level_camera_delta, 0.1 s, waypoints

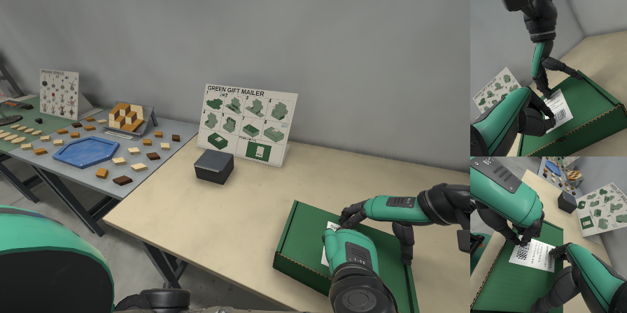R 289 407 211, 5 99 -12, -70 12 70, 96, tips 15 -12 123, 21 106 124, 4 106 125, -13 107 121, -28 104 102. L 207 400 166, 12 96 26, -43 29 -85, 0, tips 15 -40 124, 17 -53 126, 7 -43 74, -10 -41 66, -22 -39 59. Base. Head 26 33. Camera 512, -2 60 80, 100 3 0

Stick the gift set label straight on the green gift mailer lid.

R501505499498501499500t500499500i500500500m499500501r500500500l500500500 L501516502501500500500t501494498i501507498m500500497r500500497l501500498 B500500500 E499500
